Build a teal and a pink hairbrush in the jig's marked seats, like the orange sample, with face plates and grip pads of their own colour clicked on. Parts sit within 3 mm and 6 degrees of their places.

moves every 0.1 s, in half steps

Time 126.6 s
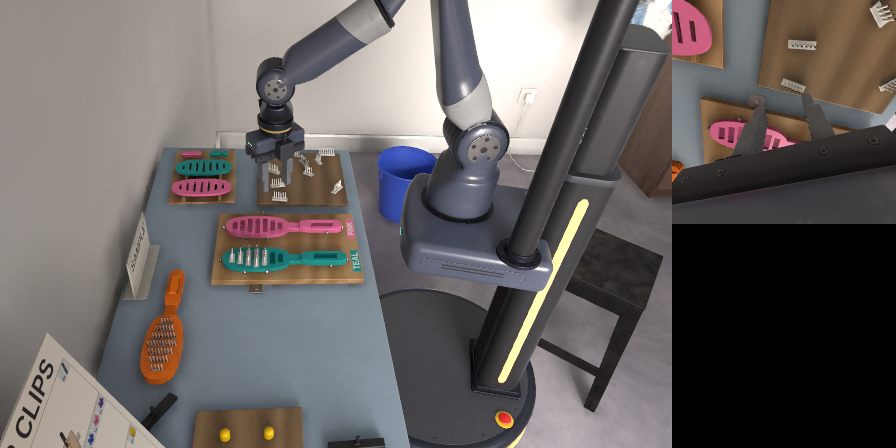C538 R482659487501600499585500553043e544545490

R501502598502562500500
R501514567502542500500
R502522540502524500500
R502516518500510502500
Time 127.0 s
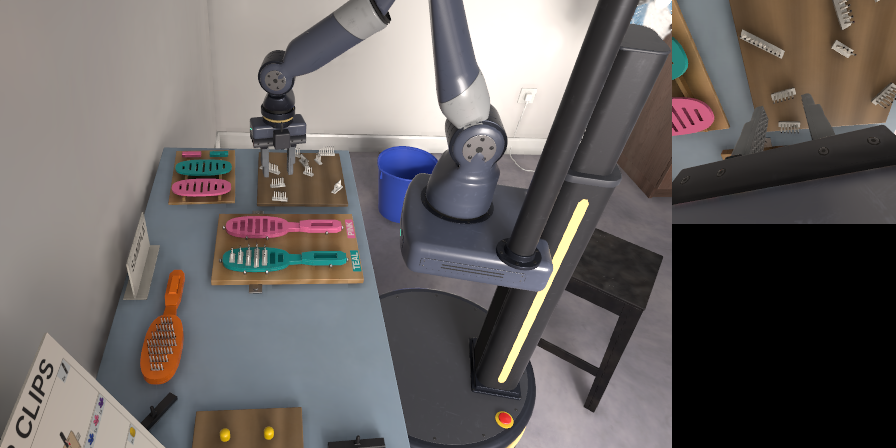C538 R482662500501600499596499529043e543545496

hold
hold
hold
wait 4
R500508500500500500491
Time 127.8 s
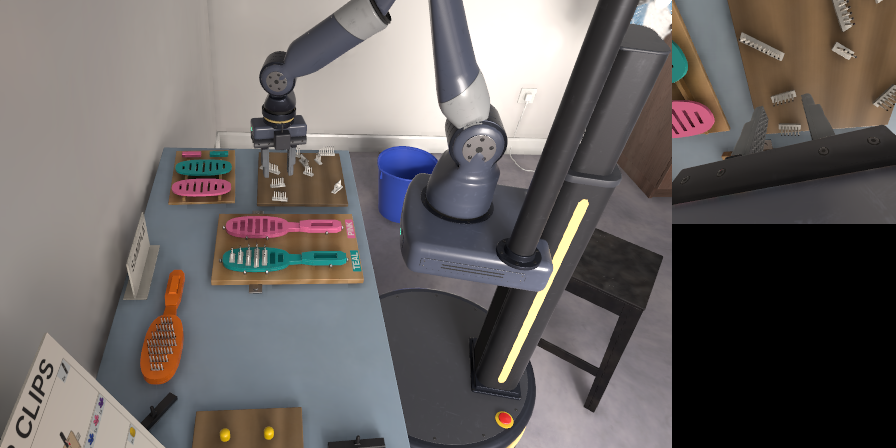C538 R482663500500600499596500528043e543545496

R500518500
R502524500
R502522500
R500514500
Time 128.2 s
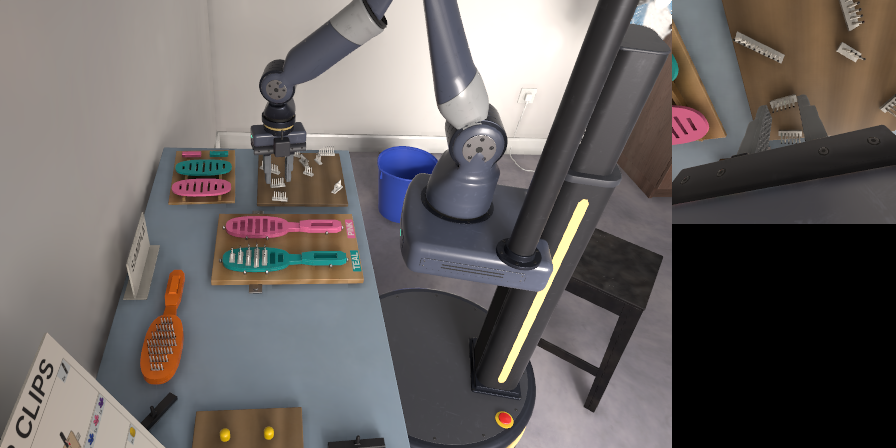C538 R482667500500600500596500528034e540547496

R500504502
hold
hold
R502498500500500500466
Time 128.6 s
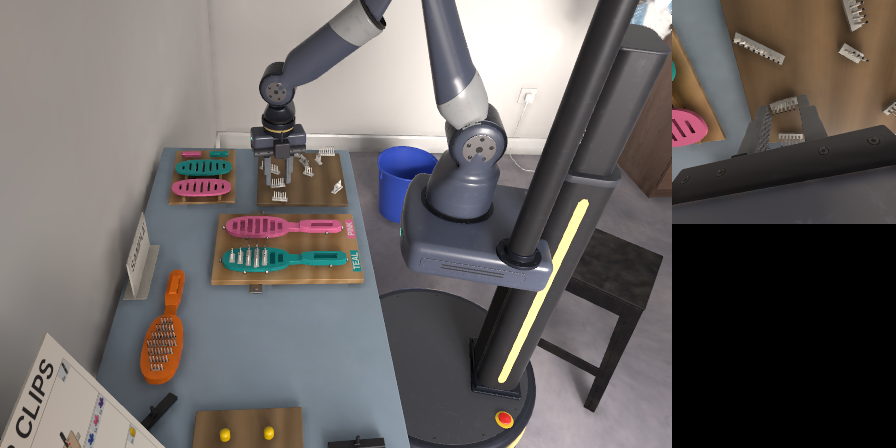C538 R482668500500600500596500528034e539547496

hold
hold
hold
hold
hold
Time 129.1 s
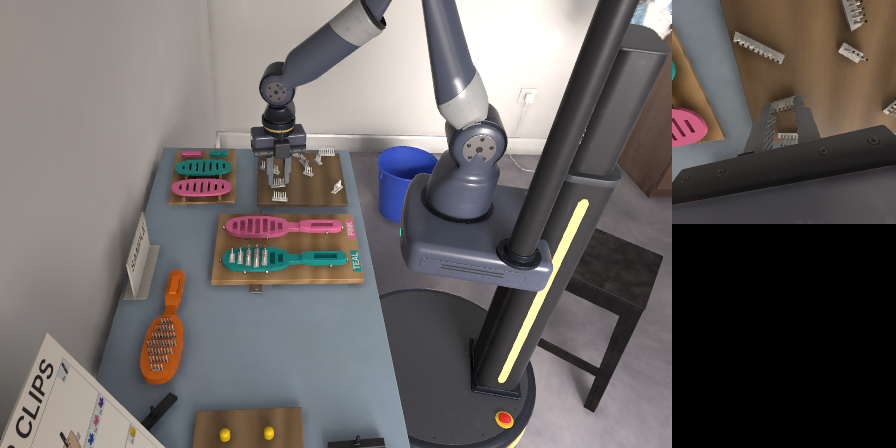C538 R482668500500600500596500528025e539547496

R500472500
R500448498500498500500
R503444483500488500500
R504454460500474500500
